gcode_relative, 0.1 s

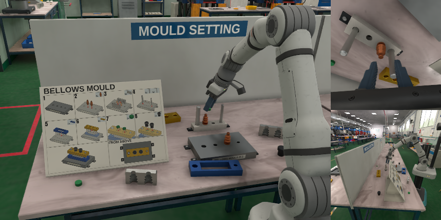R 338 -525 116, 34 -13 -93, 35 94 0, 32. Base. Camera 279 595 622, 19 -88 -43, -97 -22 2

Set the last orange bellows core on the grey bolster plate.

G91 G1 X2.1 Y-3.7 Z-2.9 A0.0 B0.2 C1.6 S32.1
